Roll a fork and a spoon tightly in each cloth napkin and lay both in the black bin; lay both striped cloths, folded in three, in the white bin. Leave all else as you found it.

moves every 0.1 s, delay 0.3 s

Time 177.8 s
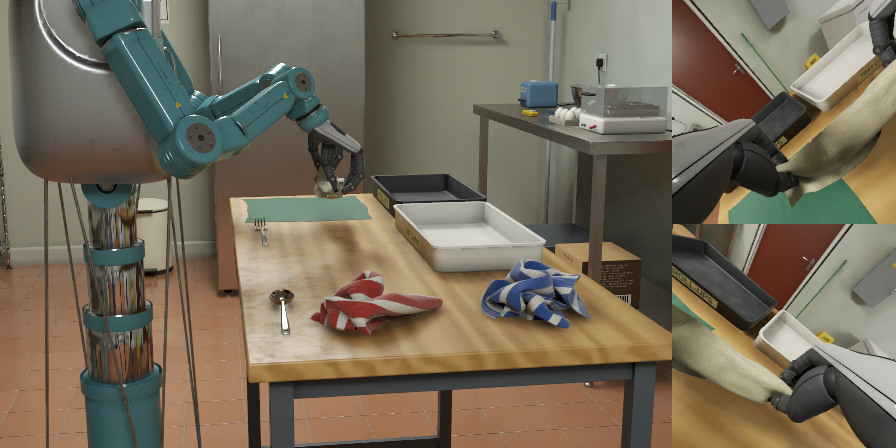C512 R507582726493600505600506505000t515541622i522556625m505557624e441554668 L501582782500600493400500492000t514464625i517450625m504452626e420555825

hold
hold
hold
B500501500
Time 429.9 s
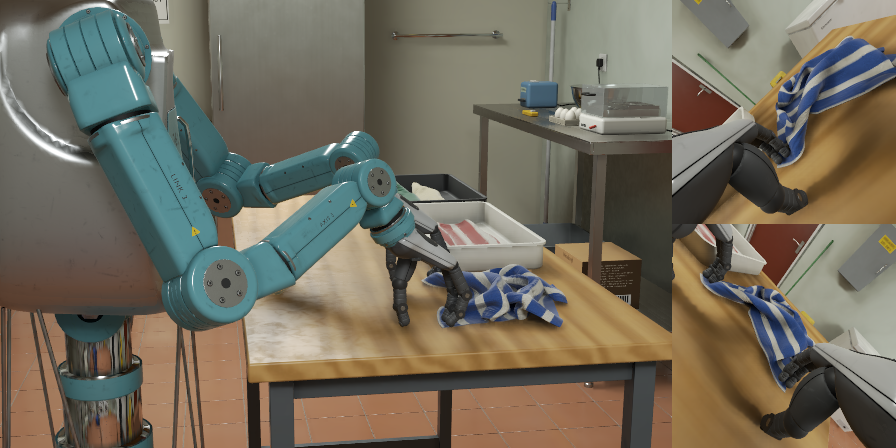C512 R535604582497600499598503521051t515514624i521579625m504580626e464579527 L535605643497600499401497486050t515486625i522421625m504421625e453574681

R488502496499505501500 L481501502500497501500
R487502496500505500500m500499501 L481501502500497501500
R486502496500504500500 L481501501500497501500
R486502496500504501500 L481501501500497500500
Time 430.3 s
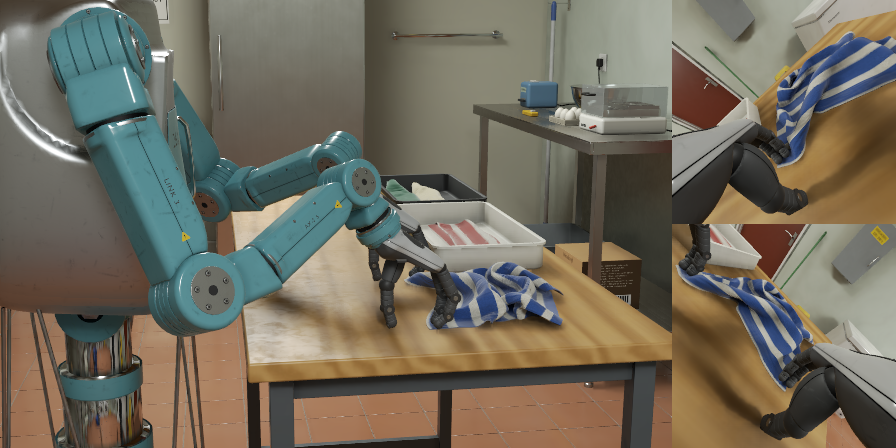C512 R530605580497600499599503515051t515514624i521580625m504580625e460580527 L528605644497600499402497481050t515486625i521421625m504421625e448576682

R487502496499504501500 L481502502500497500500i500500501e488503506
R488502496499505501500 L482501502500497501500
R488502496500504501500i501499501 L483501502500497501500
R489502496500503501500 L485502501
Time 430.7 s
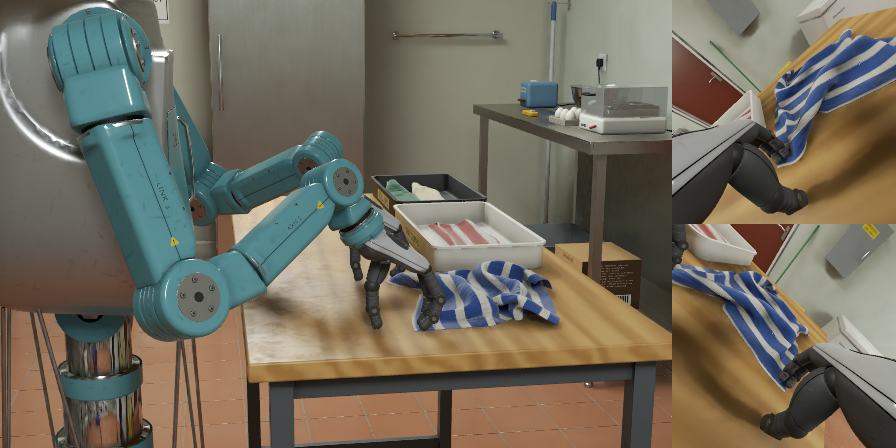C512 R525605579497600500600503509050t515514624i521580625m504579625e455582526 L520605644497600499403497476050t515486625i521421625m504421625e442578684

R491502497500503501500 L488502500500498501500
R493502498 L491502500i501502499
R495502499500502501500 L494502501
L496502501
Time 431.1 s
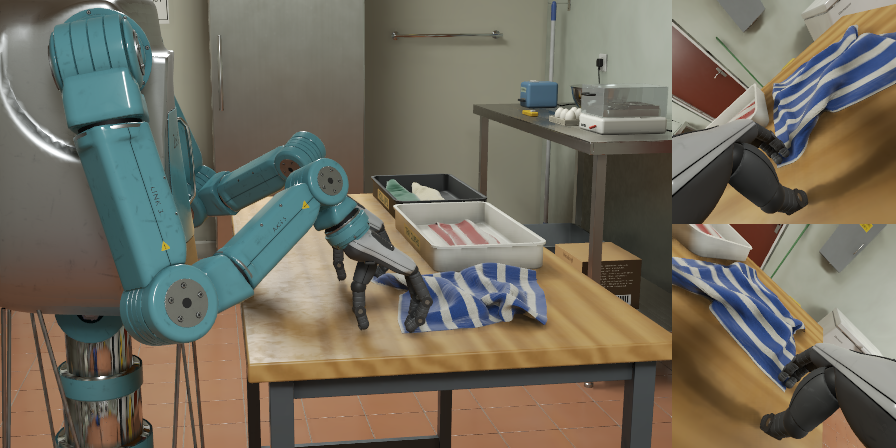C512 R521605577498600500600502503051t515514624i522580626m504579626e452583525 L513605645497600499404497473051t515486625i521420626m504421625e438579685

Ri499498499
R499503499
Rm501500499
Li499501500
